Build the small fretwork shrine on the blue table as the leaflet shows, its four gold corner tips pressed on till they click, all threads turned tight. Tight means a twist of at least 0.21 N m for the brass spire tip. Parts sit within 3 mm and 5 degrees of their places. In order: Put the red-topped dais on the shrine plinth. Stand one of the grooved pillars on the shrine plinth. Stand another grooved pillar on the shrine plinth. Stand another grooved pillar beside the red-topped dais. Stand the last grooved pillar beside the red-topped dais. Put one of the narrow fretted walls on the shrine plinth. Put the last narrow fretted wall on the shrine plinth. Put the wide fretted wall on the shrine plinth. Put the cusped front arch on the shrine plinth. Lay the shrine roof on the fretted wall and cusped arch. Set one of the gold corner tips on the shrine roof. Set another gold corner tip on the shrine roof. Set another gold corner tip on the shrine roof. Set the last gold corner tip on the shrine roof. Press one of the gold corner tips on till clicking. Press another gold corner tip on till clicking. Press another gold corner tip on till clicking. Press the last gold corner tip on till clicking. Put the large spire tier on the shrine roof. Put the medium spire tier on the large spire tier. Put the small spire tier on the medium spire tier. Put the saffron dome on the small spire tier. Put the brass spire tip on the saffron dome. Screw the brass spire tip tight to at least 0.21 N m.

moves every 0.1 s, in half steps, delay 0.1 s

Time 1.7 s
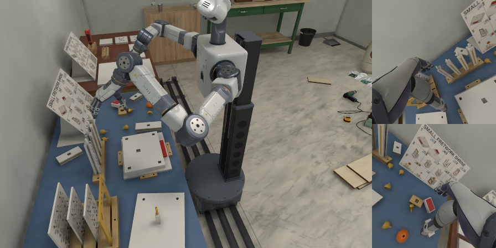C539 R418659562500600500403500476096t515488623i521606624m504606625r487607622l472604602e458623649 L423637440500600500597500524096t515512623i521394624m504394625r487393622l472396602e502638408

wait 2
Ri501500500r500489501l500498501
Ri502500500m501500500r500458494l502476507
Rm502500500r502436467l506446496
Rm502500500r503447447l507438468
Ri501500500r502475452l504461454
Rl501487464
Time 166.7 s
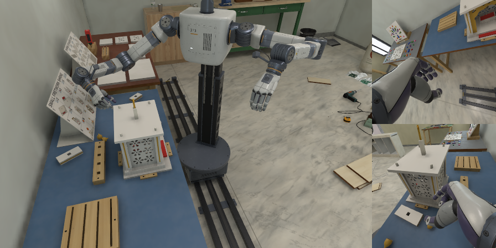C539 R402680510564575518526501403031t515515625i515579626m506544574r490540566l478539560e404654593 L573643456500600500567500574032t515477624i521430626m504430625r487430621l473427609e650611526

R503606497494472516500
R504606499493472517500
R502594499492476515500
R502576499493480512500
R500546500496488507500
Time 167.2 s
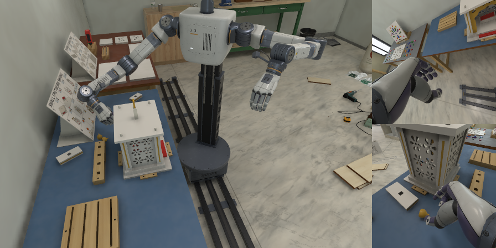C539 R402706510549583526547500412031t515515625i515579626m506544574r490540566l478539560e409657584 L573643456500600500567500574032t515477624i521430626m504430625r487430621l473427609e650611526

R500522500497494505500
R500506500
hold
hold
R510508505i500499500
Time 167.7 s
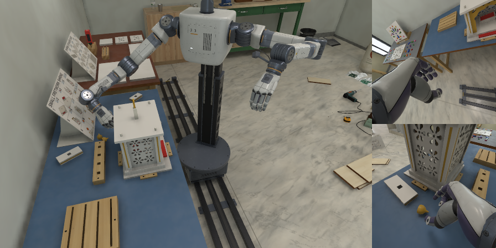C539 R402710510545585527551500414031t515515625i515579626m506544574r490540566l478539560e410657581 L573643456500600500567500574032t515477624i521430626m504430625r487430621l473427609e650611526

R520520511499502498500t500505499i500494499m500500499l500500499
R530536518t500503500i500497500m499500500l501500500
R531542520t500505499i501495499m500500499l501500499e507528536
R528540517502502499500t500503500i500496500m500500501l501500500
R518528511t500511500i500489500
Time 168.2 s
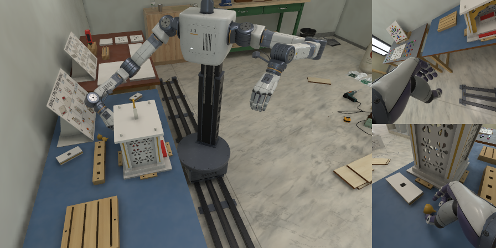C539 R408717513546585526550500414024t515519624i515574625m506543574r490540566l479539559e412662587 L573643456500600500567500574032t515477624i521430626m504430625r487430621l473427609e650611526

R510514505i500490501
R502506501t500501500i500499500
Rt500505499i501495499m500500499r500500499l500500499
Rt501510497i502490496m500500497r500500497l500500498
Rt501514496i502487496l500500497
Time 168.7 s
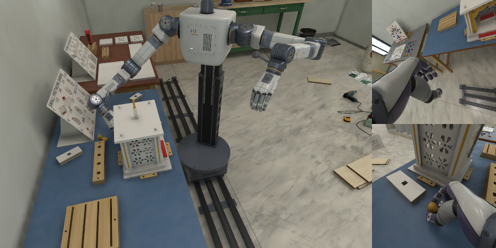C539 R409720514546584527550500413014t515526624i516566625m506544574r490540565l479539559e412664589 L573643456500600500567500574032t515477624i521430626m504430625r487430621l473427609e650611526

Rt501513497m500500497r500500497
Rt501514497i501488497m500500497r500500497l501501497
Rt501513497m500500497r500500497
R500500500m500500497r500500497l501501498
Rm500500497r500500497l500500498
